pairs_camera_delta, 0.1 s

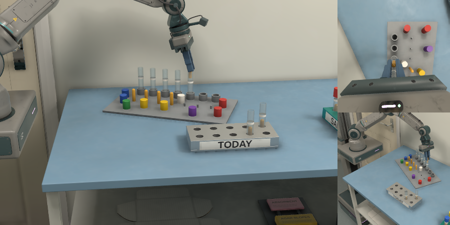R 76 -156 1764, 28 91 32, -19 38 -91, 11. Base. Camera 1492, -1 -93 -38

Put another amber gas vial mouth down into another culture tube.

position x=+0 y=+0 z=+0 grip=-2 | base forward=+0 left=+0 turn_left=+0.0
